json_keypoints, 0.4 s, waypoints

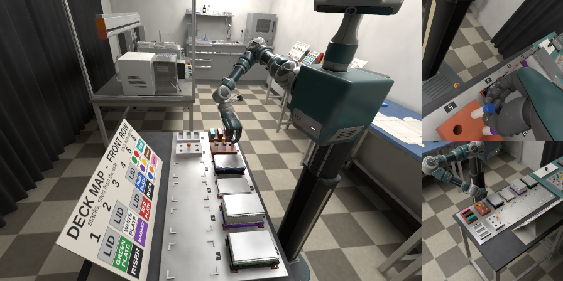R 228 -262 89, 0 2 -100, -25 97 2, 10, tips 14 35 124, 23 59 125, 6 60 125, -10 43 56, -22 41 51. Base. Camera 595 481 613, -27 -79 -55, -96 29 5
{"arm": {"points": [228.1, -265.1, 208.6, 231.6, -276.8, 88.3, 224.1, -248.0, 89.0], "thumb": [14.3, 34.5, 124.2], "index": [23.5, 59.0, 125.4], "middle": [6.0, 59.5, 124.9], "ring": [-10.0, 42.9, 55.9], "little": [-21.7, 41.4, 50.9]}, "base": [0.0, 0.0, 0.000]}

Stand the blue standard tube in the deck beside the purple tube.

{"arm": {"points": [227.6, -265.3, 190.0, 229.9, -272.3, 69.8, 224.9, -253.0, 70.2], "thumb": [14.7, 43.0, 121.9], "index": [22.6, 54.8, 124.2], "middle": [5.9, 55.2, 123.8], "ring": [-9.9, 42.5, 55.9], "little": [-21.0, 40.6, 51.6]}}
